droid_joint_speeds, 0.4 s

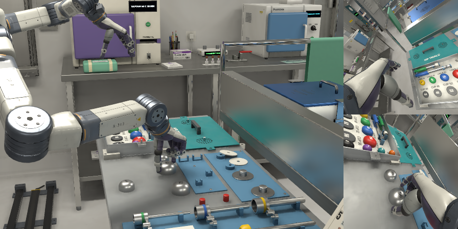R joints 2 62 -7 100 75 -56 -21, 496 -408 25, 0 0 -100, 87 50 0, 44, tips 15 6 125, 15 87 126, 6 43 74, -10 40 66, -21 39 60. L joints 98 27 -80 112 65 -96 82, 520 31 293, 0 0 -100, -100 0 0, 96, tips 15 12 123, 21 -106 124, 4 -106 125, -13 -107 122, -28 -104 102. Torso joints 731. Base. Camera -30 -1433 526, 45 85 -29, 88 -47 -1

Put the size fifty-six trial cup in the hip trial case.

[0.00, -0.03, -0.02, -0.03, -0.02, 0.03, -0.03, 0.63, 0.000, 0.012, 0.000, 0.000, -0.019, 0.000, 0.000, 0.000, 0.000, 0.000, 0.000, 0.000, 0.000, 0.000, 0.000, 0.00, 0.00, 0.00, 0.00, 0.00, 0.00, 0.00, 0.00, 0.000, 0.000, 0.000, 0.000, 0.000, 0.000, 0.000, 0.000, 0.000, 0.000, 0.000, 0.000, 0.000, 0.000, 0.000, 0.000, 0.000, 0.000, 0.000]
